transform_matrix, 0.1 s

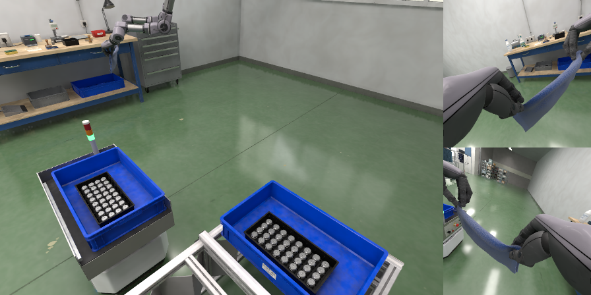R 577 -119 568, 7 37 -93, 92 34 20, 5, tips 16 37 125, 21 55 127, 5 59 124, -11 51 120, -29 52 109. L 578 119 569, 13 -36 -93, -92 31 -24, 0, tips 14 -39 125, 21 -53 126, 5 -55 125, -11 -47 120, -28 -49 110. Base. Camera 57 2191 1046, -13 -82 -56, -99 16 0
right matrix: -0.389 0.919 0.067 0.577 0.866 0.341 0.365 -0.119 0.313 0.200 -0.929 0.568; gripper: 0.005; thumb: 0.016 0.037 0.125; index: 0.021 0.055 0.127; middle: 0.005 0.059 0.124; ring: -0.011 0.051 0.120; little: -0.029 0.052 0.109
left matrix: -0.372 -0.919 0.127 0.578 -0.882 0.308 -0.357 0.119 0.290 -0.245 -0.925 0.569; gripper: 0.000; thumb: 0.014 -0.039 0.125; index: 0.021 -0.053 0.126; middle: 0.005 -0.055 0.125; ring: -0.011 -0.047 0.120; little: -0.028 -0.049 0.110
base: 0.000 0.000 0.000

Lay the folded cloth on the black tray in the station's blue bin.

right matrix: -0.390 0.918 0.067 0.577 0.866 0.341 0.365 -0.119 0.312 0.201 -0.929 0.568; gripper: 0.000; thumb: 0.018 0.061 0.114; index: 0.020 0.038 0.120; middle: 0.005 0.055 0.123; ring: -0.012 0.050 0.120
left matrix: -0.372 -0.919 0.127 0.578 -0.882 0.308 -0.357 0.119 0.289 -0.245 -0.925 0.569; thumb: 0.018 -0.063 0.114; index: 0.020 -0.036 0.119; middle: 0.005 -0.050 0.122; little: -0.029 -0.049 0.110
base: -0.031 0.050 0.075
